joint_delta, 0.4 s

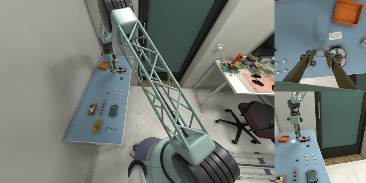R joints -33 63 69 -1 48 -43, 854 535 90, 1 0 -100, 97 -23 1, 50. Torso joints 228. Camera 51 213 845, 56 3 -83, 5 -100 0

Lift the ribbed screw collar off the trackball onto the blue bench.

R485518519506467661490
